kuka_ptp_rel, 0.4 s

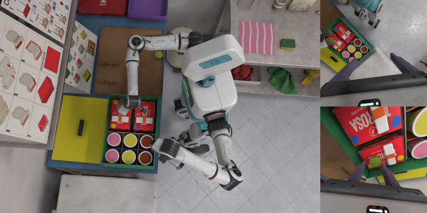R joints 96 10 -98 90 -101 95 -54, 498 -50 174, 26 -26 -93, 71 70 1, 60. L joints 165 52 -127 93 -47 115 -104, 337 330 494, 0 0 -100, -64 77 0, 128. Torso joints 395. Base. Camera 435 482 1836, -9 -28 -96, -98 22 3

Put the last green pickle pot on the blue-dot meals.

R: PTP_REL {A1 1.75, A2 16.07, A3 3.97, A4 17.04, A5 6.08, A6 0.73, A7 -5.38}
R: GRIP(65.7)
L: PTP_REL {A1 0.02, A2 0.15, A3 -0.03, A4 -0.01, A5 -0.09, A6 0.05, A7 -0.10}
